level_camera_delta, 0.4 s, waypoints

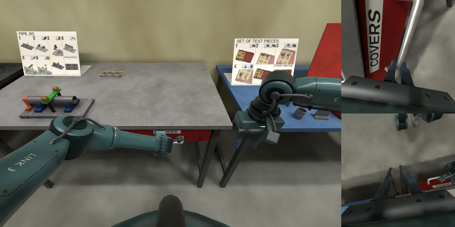R 236 383 289, 0 100 0, -100 0 1, 44. L -65 609 469, -19 75 63, 0 64 -77, 14. Base. Head 0 41. Camera 1334, 0 66 75, 100 0 0

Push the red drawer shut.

R500501501500500500500 L501499499501501500522 B500500500
